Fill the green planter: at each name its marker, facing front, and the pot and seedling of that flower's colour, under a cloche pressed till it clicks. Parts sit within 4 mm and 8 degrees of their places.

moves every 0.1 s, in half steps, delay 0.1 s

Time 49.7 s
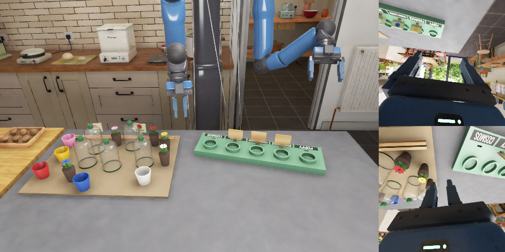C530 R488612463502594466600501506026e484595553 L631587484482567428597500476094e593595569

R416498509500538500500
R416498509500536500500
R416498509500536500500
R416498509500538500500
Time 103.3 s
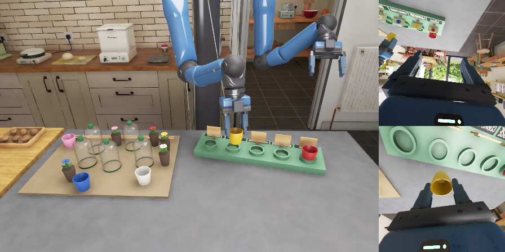C530 R542618438505597476599498514050e499586518 L631582484482567428597500476094e593590569

R600518496504496502500
R600518496504496502500
R598518496504496502500
R592516497504496502500
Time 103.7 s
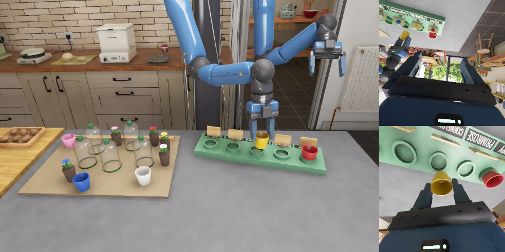C530 R565623437504598480599499516050e511580511 L631583484482567428597500476094e593590569

R576512498502496500500
R558510497502498500500
R536506499
R518502499500498500500
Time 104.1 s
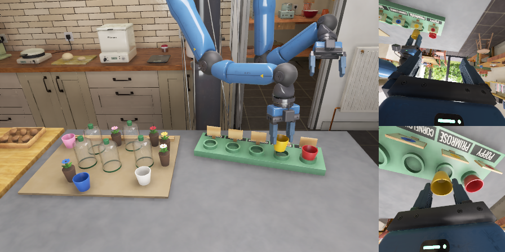C530 R580626436503598482598500518050e522573505 L631583484482567428597500476094e593590569

R508500499
R502498500
hold
hold
hold
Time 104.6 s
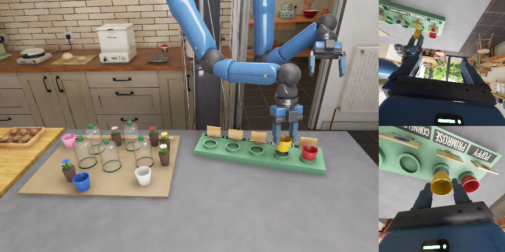C530 R582626436503598482598500519050e524571504 L631583484482567428597500476094e593590569

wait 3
R500506500
R500514502498500498500
R502518502
R500518500
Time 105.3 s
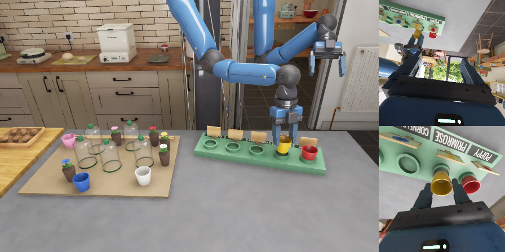C530 R582628436504598481598500519050e523572504 L631583484482567428597500476094e593590569

R500518500
R500518500
R500514500
R500512502
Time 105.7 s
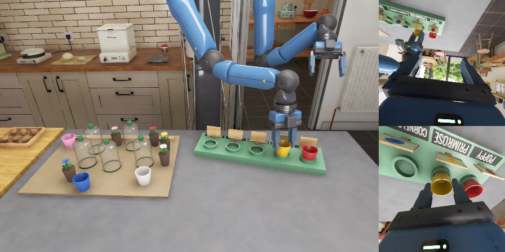C530 R582632436504598481598500519050e523572504 L631583484482567428597500476094e593590569

hold
hold
R498498500
hold
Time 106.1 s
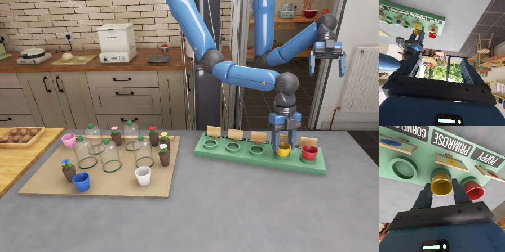C530 R582634437504598481598500519050e523572504 L631583484482567428597500476094e593590569

hold
R500500500
R500500500500500500512
hold
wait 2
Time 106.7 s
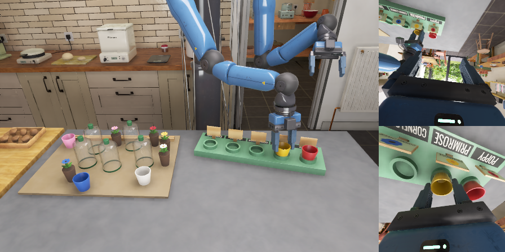C530 R582634436504598481598500519052e523572504 L631583484482567428597500476094e593590569

hold
hold
hold
hold
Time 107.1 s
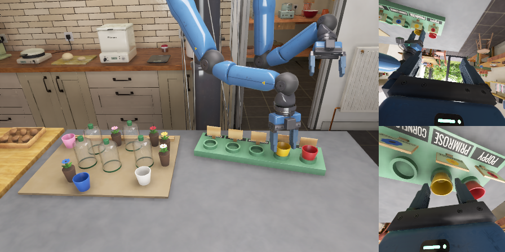C530 R582634436504598481598500519062e523572504 L631583484482567428597500476094e593590569

R500492500
R500482500
R498466500
R492454501
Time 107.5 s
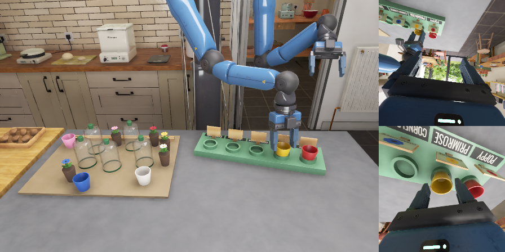C530 R582632436504598481598500519062e523572504 L631583484482567428597500476094e593590569

R478444496
R461442493
R441454489
R423470486
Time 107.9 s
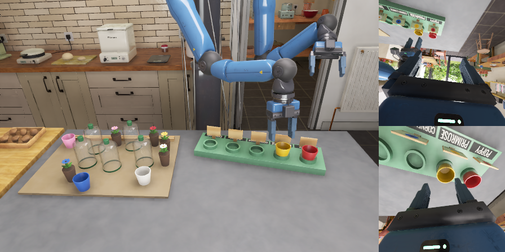C530 R577620436504598481598499519062e521574505 L631583484482567428597500476094e593590569

R406488483
R398498482
R396504482
R396508482500500502503
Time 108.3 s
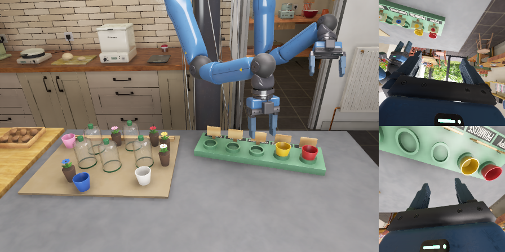C530 R558616432504598481598499519062e511578507 L631583484482567428597500476094e593590569

R396510482
R396508482
R396508480
R396508480
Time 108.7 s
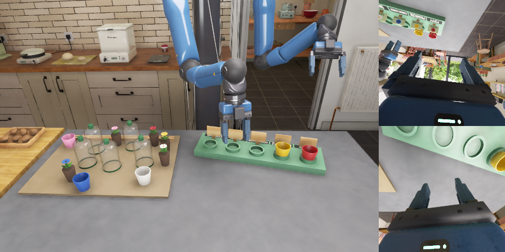C530 R535618428504598481598500519065e500582509 L631582484482567428597500476094e593590569

R396508482
R396508482
R396508482
R396508480
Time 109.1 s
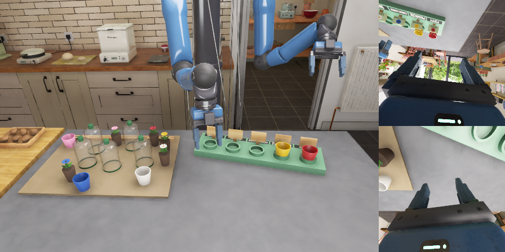C530 R511620424504598481598500519065e492584510 L631582484482567428597500476094e593590569

R396508480
R396508482
R396508482502500502500
R396508480
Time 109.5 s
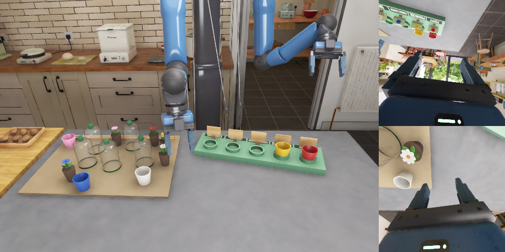C530 R488622420504598481598500519065e485583508 L631582484482567428597500476094e593590569

R394508480
R394508482
R396506482
R396506482
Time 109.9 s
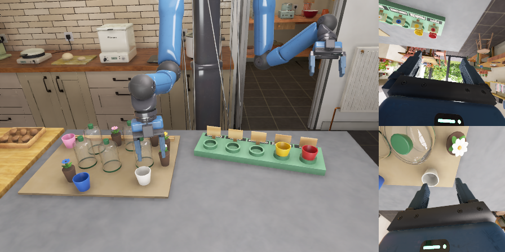C530 R465624415504598482598500519065e477581503 L631583484482567428597500476094e593590569

R396508482
R396508482
R396506482
R396506480
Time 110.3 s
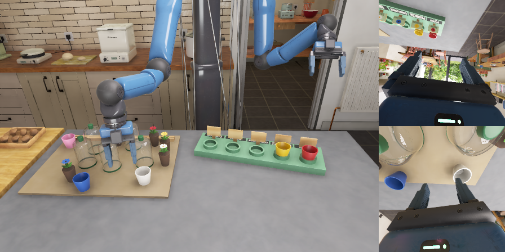C530 R442626411504598482598500519065e467575496 L631582484482567428597500476094e593590569

R400508482
R408506483
R423504486
R441502491
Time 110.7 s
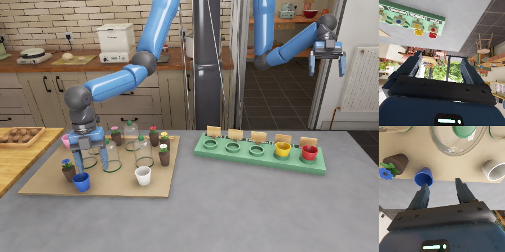C530 R420628407504598482598500519065e455565488 L631582484482567428597500476094e593590569

R461502495
R478500496
hold
R500498500502500500500
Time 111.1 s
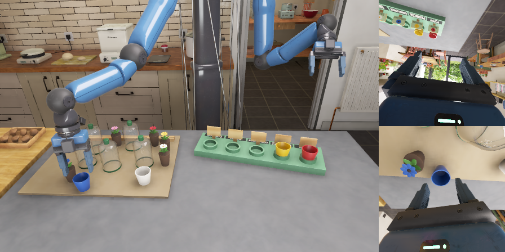C530 R410628406504598482598500519065e449558484 L631582484482567428597500476094e593590569

hold
hold
hold
R500510500
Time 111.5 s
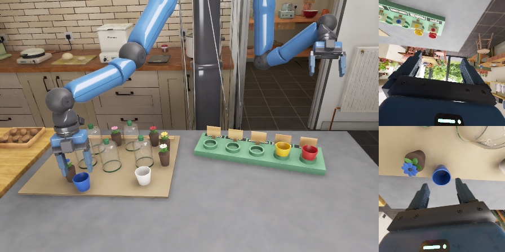C530 R410628406504598483598500519065e449557483 L631583484482567428597500476094e593590569

R500520502
R502528502
R502532500
R500530500
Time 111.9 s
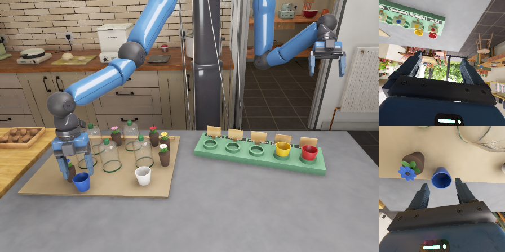C530 R410632406504599483598500519065e448556483 L631582484482567428597500476094e593590569

R500522500498500500481
R500514500
R500508502
hold
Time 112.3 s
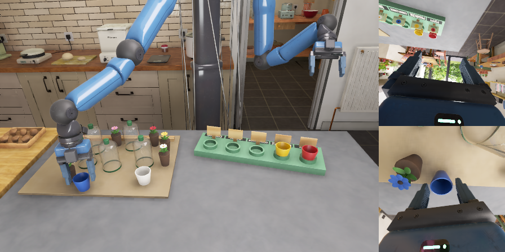C530 R410638406504598483598500519065e447554481 L631583484482567428597500476094e593590569

hold
hold
hold
hold
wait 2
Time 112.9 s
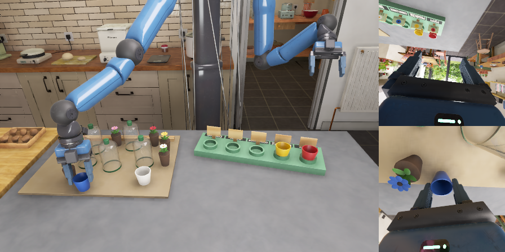C530 R410638406504598482598500519050e447554481 L631582484482567428597500476094e593590569

R502494500
R506486502
R516478503
R531470508
R551462514500498500500
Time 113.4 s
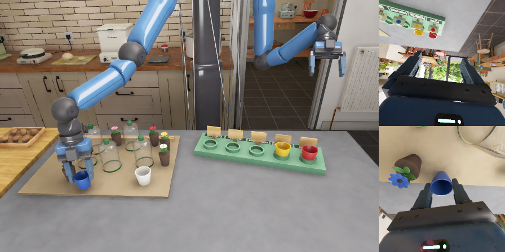C530 R412635406504598482598500519050e449558483 L631582484482567428597500476094e593590569

R568460519500496500500
R584464521502494500500
R592468523502494500500
R596470524
